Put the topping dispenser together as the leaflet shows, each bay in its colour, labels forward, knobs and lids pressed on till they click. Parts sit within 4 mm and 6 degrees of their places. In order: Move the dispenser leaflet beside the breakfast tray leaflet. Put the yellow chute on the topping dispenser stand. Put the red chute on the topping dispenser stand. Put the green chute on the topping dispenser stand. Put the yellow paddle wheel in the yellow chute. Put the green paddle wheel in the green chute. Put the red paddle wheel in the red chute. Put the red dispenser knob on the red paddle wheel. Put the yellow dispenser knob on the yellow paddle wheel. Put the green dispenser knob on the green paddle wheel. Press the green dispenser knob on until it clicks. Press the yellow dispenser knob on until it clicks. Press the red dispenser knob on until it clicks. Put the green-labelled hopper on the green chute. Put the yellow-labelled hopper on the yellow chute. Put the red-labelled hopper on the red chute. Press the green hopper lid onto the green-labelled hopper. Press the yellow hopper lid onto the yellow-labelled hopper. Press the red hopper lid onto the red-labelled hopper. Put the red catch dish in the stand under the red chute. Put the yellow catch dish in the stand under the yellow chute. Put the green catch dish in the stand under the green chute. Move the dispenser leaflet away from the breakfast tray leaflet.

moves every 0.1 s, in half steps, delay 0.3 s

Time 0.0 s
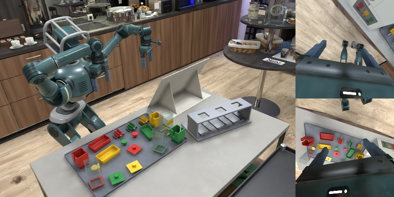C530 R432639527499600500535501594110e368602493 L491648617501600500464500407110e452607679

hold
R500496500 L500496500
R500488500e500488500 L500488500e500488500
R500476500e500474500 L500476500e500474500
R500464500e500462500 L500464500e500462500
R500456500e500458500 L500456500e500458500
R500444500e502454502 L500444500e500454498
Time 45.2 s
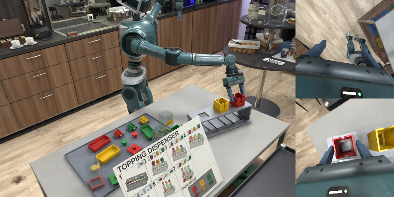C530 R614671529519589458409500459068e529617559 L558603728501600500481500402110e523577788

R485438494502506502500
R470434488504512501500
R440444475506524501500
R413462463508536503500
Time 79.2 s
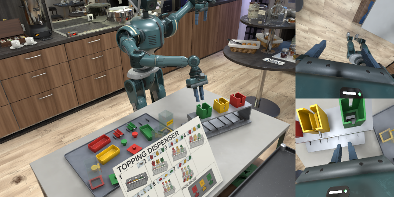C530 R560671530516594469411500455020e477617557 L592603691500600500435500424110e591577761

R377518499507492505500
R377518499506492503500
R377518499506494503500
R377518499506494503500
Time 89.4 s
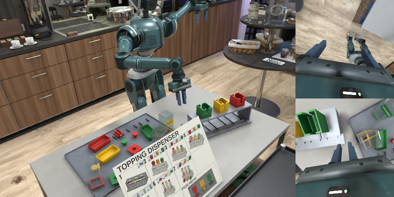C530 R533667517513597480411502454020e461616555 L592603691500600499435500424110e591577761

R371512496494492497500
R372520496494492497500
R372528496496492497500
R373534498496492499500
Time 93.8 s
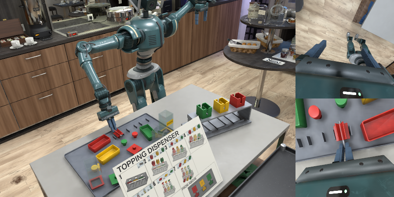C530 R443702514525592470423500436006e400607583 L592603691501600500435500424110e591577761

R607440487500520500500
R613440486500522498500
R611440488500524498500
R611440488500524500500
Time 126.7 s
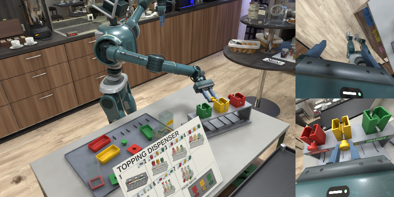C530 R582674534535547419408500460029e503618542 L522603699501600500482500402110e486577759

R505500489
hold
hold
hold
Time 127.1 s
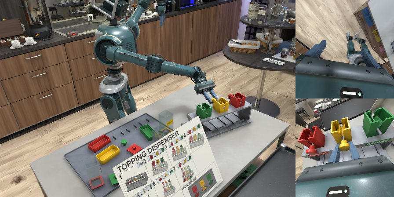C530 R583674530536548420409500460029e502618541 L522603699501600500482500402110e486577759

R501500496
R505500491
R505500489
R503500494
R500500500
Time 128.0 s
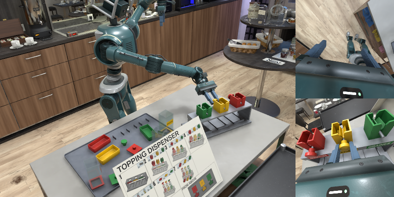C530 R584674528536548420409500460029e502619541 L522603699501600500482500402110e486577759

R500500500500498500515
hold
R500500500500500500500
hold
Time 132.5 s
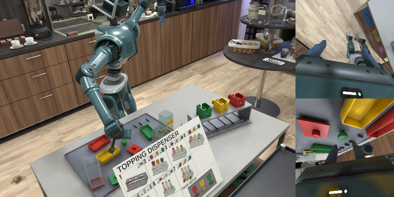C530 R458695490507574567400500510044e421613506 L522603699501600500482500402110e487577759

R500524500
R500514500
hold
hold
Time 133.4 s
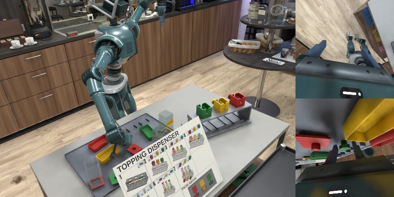C530 R459703490507574567401500510044e428615505 L522603699501600500482500402110e487577759

hold
hold
hold
hold
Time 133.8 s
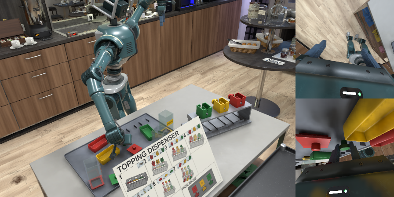C530 R459703490507574567401500510029e428615505 L522603699501600500482500402110e487577759

R504480500498500500500
R511458505494498501500e456480505
R532442516484494502500e437470510
R558436525474492501500e439474514 Le500496500
R578434530464488503500
R587432533458486503500
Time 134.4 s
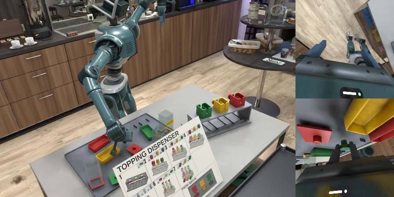C530 R460698491506576565400500509029e424614506 L522603698501600500482500402110e487577759

R591432535456486502500
R591432535458486499500
R593432535457486497500
R595434534457486497500
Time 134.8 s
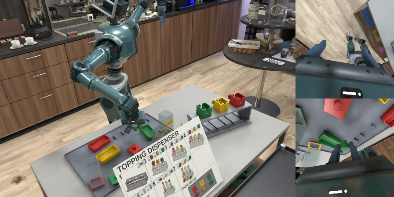C530 R476684497500591542400500500029e414609508 L522603699501600500482500402110e486576759

R600440538455486496500
R604448539453486496500
R610458541451484494500
R614468540449484492500
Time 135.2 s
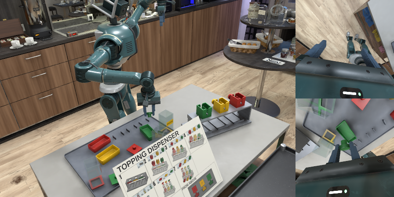C530 R495670505499599512401500490029e419609507 L522603699501600500482500402110e486576759

R616482542448482488500
R618490544446482487500e625504515
R616494542448482486500
R618492542448482484500
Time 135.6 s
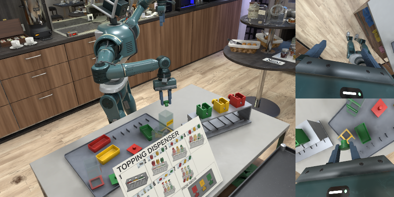C530 R518662513505597476402500478029e440611505 L522603699501600500482500402110e486576759

R614502544450482484500
R604514541456484483500
R570542525470490488500
R533566508485494494500
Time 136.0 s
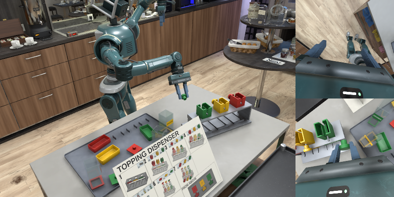C530 R542660523520580444406500466029e466612510 L522603699501600500482500402110e486577759

R511566489
R507548479
R505526479
R504514483
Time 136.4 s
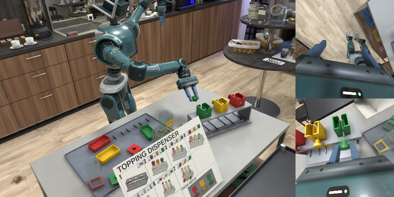C530 R555670527529567432408500460029e481617519 L522603699501600500482500402110e486577759

R503504490
R501502494
hold
hold
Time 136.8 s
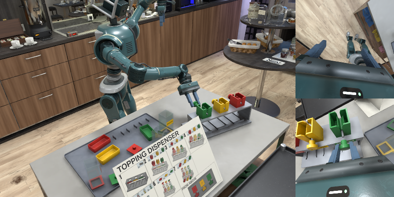C530 R556675524529567432408500460029e480620519 L522603699501600500482500402110e486577759

R502500500
hold
hold
hold
R503500492
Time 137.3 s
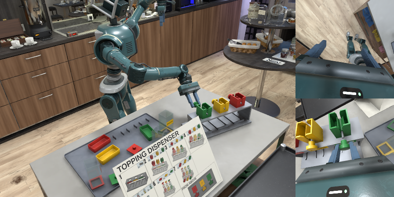C530 R556675523529567432408500460029e480620519 L522603699501600500482500402110e486577759

R506500485
R508500481e496494497
R508500481e496492497
Re498496498
R501500496500498500500
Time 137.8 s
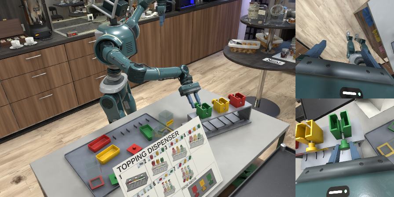C530 R557675521529567432408500460029e480620518 L522603699501600500482500402110e486577759

hold
hold
R501500496
R503500490
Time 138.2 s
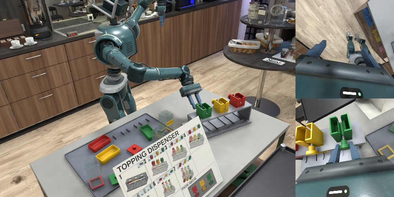C530 R558675519530567432409500459029e480619518 L522603699501600500482500402110e486576759

R505500489
R503500494
R500500500
R499500504
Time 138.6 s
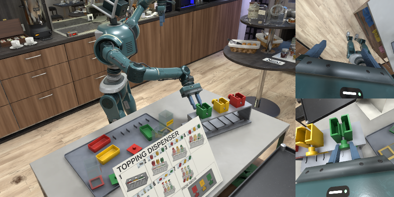C530 R559675518530567432409500459029e479619518 L522603699501600500482500402110e486576759

hold
hold
hold
R500500500500500500515
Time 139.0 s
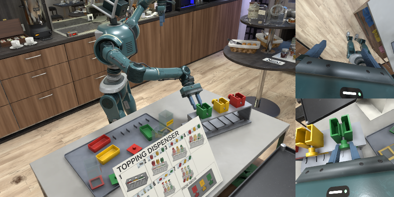C530 R559675518530567432409500459029e479619518 L522603699501600500482500402110e486576759

hold
hold
hold
R498498502
R494488513
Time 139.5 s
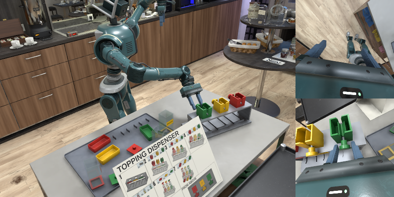C530 R559675518530567432409500459044e480619518 L522603699501600500482500402110e486576759

R489472526500502500500
R487452526
R484438514504506500519
R467442482516528500500
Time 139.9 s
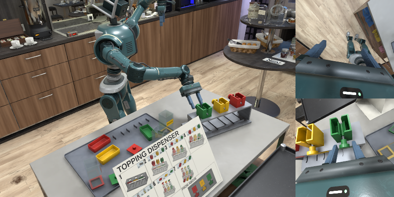C530 R558673520530567432409500459044e479619518 L522603699501600500482500402110e486576759

R450454452528548498533
R441464435534560496500e465476478
R439468435533560494529e461478479
R446472442531554492500e461488481
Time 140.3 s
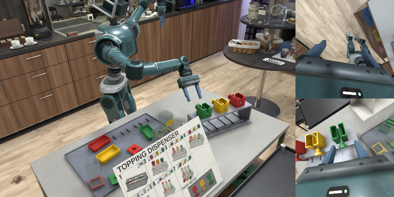C530 R553662520521572434404502472062e478615516 L522603699501600500482500402110e486576759

R453476449525548491519
R463482458519538490500
R472482467515530490505
R481488476509522493500
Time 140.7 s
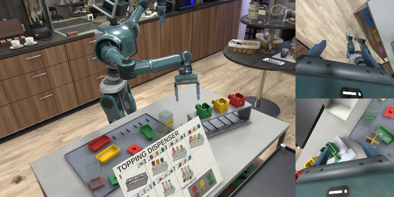C530 R541655507501586448401509513098e470611512 L522603699501600500482500402110e486577759

R488492485505514495500
R493496493
R498498498502502500500
hold
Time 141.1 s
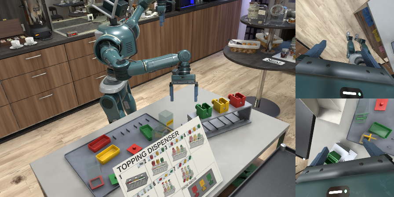C530 R536652500497590457407512534108e464611510 L522603699501600500482500402110e486577759

hold
hold
hold
B501502500
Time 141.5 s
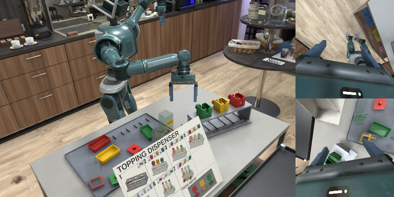C530 R535652500496591458407512536108e464611509 L522603699501600500482500402110e486577759

B505506500
B510511500
B515517500
B519523500
B523529500
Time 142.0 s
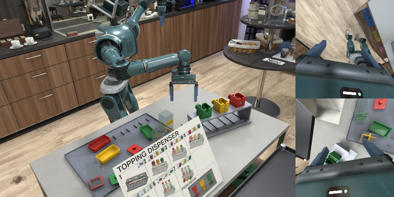C530 R536652501496591458407513535108e465611510 L523603700501600500482500402110e487577759

B526533501
B529535501
B530536501
B531537500
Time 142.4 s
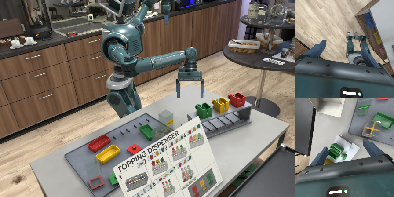C530 R547652509496591458407513535108e473611518 L533603708501600500482500402110e496577767

B530536500
B529535500
B526532500
B524529500
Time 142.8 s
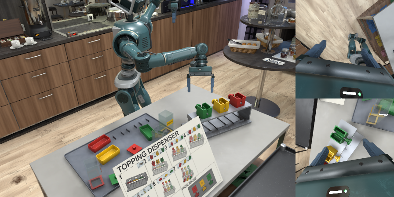C530 R562652522496591458407512535108e489611530 L548603721501600500482500402110e511577779

B520524500
B515519501
B510512501
B505506500
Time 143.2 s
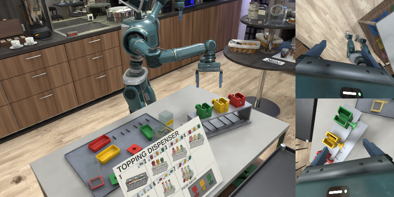C530 R575652533496591458407512535108e502611542 L562603732501600500482500402110e524577791

hold
hold
hold
R500500500
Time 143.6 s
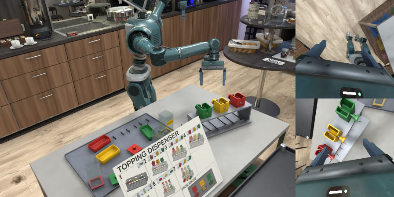C530 R580652537496591458407512535108e508611546 L566603736501600500482500402110e530577796

hold
hold
R498500498500502500500
R491504489505510495500
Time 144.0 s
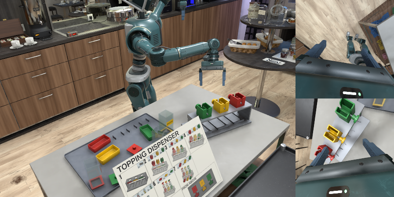C530 R579652537496591458407512535108e508611546 L566603736501600500482500402110e530577796

R479508474509522491500
R466512458514536484500
R457516447517546478500
R452518436519554471500
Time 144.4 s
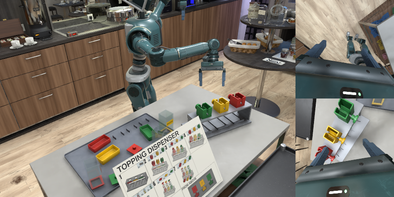C530 R578652536496592461409513540108e507611546 L566603736501600500482500402110e530577796

R449518434516556470500
R454516437513552472500
R461516446507542475500
R472520457504532481500
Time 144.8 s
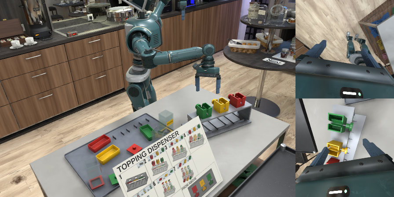C530 R570656524501596473431520570108e497612543 L566603736501600500482500402110e530577796

R482524470502520488500
R492524483501510494500
R497518492500504496500
R500512498
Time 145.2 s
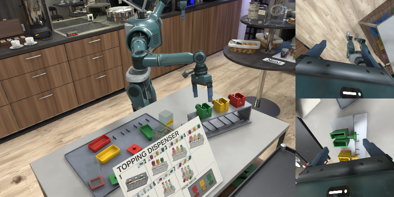C530 R563660514509597477457525587108e485612542 L566603736501600500482500402110e530577796

R500508498
hold
R502502500
hold
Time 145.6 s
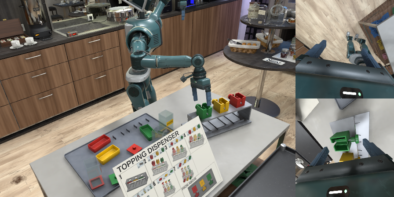C530 R562663512511597477460526588108e483612542 L566603736501600500482500402110e530577796

hold
hold
R502512498
R501526496
R501532494
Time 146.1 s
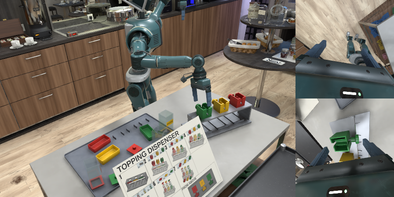C530 R562664512511597477460526588108e483612542 L566603736501600500482500402110e530577796

R501528494
R501518496
R502512498500500502476
R502506498
